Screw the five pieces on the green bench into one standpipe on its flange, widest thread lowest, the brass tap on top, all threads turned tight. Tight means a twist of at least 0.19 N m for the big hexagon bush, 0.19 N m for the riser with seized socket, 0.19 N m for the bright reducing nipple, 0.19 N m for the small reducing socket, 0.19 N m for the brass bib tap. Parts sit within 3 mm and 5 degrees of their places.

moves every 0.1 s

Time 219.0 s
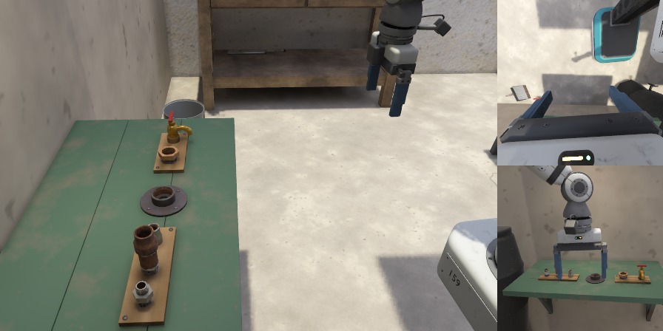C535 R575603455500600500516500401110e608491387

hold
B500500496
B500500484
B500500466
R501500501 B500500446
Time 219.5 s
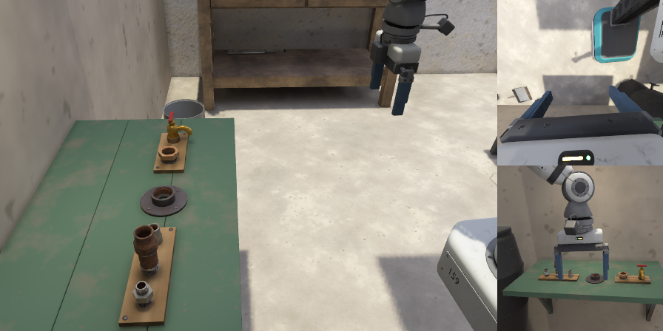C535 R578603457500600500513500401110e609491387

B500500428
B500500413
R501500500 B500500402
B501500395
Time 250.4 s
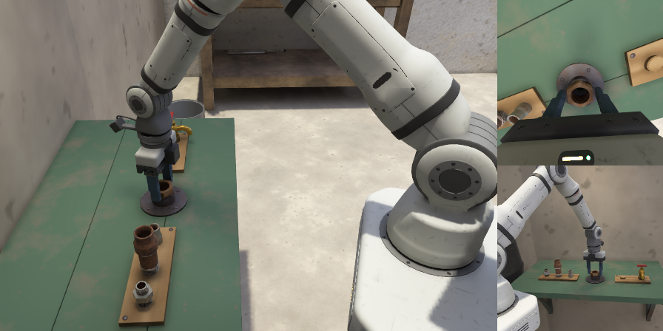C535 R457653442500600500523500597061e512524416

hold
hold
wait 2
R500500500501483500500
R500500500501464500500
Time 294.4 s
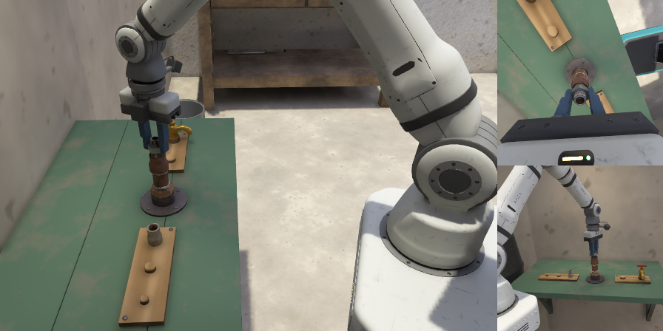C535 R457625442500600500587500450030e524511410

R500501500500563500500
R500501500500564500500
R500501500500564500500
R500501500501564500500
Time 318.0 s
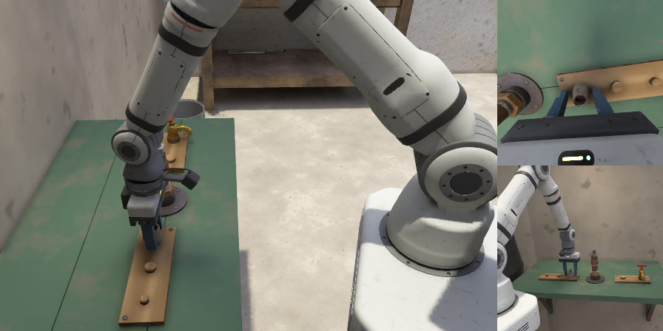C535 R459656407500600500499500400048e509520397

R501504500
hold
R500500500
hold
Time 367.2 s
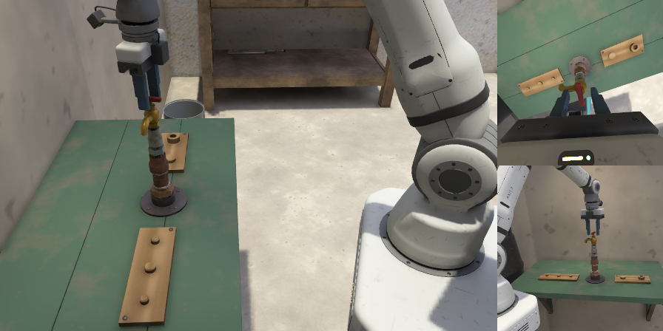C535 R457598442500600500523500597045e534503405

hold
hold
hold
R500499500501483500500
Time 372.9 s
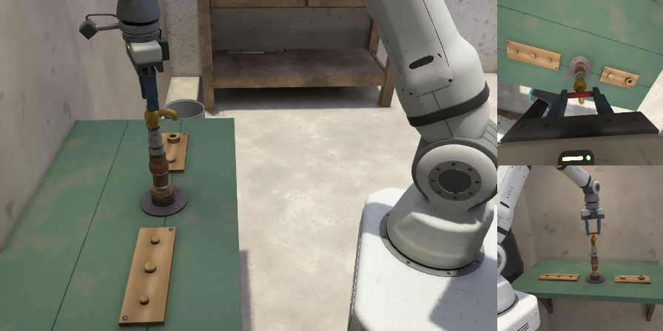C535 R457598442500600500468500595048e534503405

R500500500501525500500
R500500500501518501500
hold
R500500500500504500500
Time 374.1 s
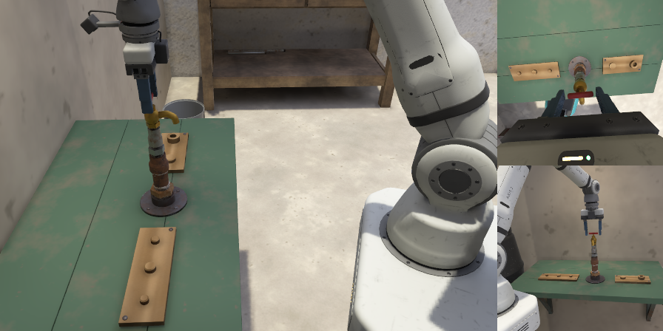C535 R457599442500600500494500600060e534502404

R501485500
R502476499
R505471498
R512471494
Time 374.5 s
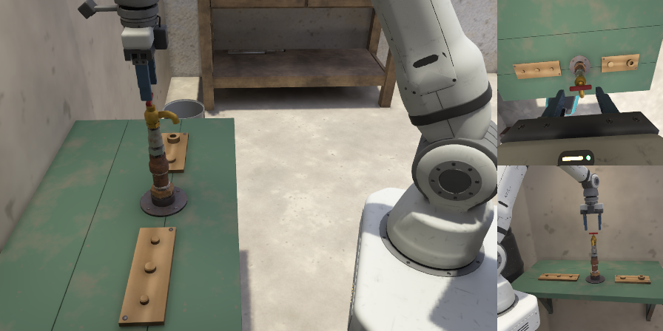C535 R458590442500600501494499600060e537500403

R521474490
R531479484
R538484481
R539490481
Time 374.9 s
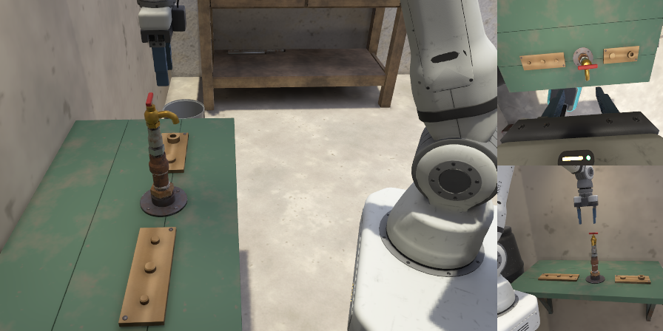C535 R469581436500600501494499600060e549494397

R535494483
R528497486
R522499489
R516500492
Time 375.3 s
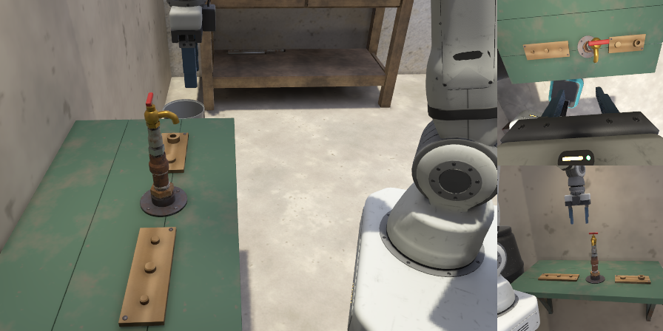C535 R481580430500600501494499600060e561490391

R511500495
hold
hold
R500500500
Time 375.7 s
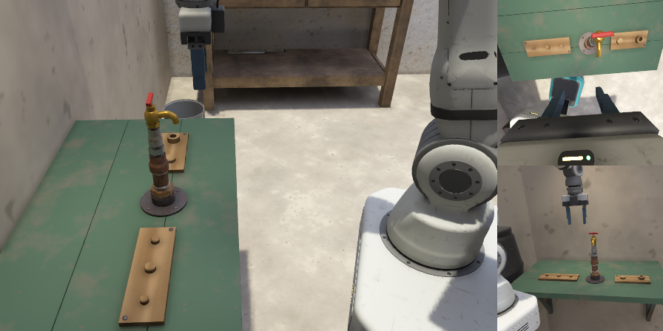C535 R484580429500600501494499600060e563489390

hold
hold
hold
hold
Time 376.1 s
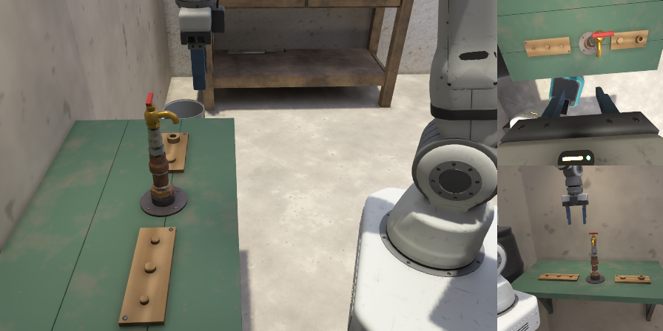C535 R484580429500600501494499600060e563489390

hold
hold
hold
hold
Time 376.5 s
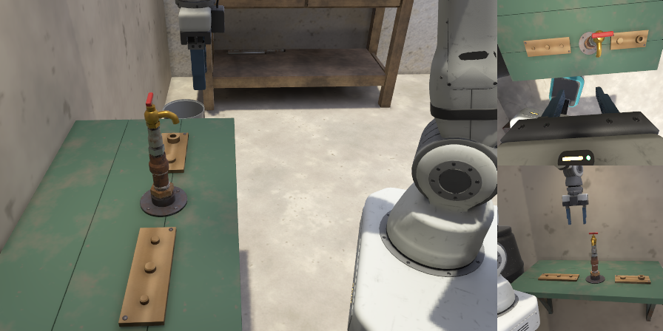C535 R484580429500600501494499600060e563489390

done
